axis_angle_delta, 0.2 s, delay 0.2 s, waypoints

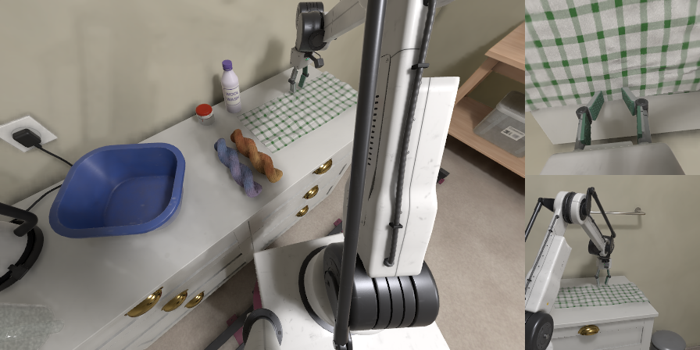R 760 -117 850, 0 1 -100, -46 89 1, 37. Camera 47 186 1386, 51 -11 -86, -21 -98 0

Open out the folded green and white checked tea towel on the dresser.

position: 0.1 -0.2 -1.8; rotation: -0.15 -0.23 -0.96 0.5
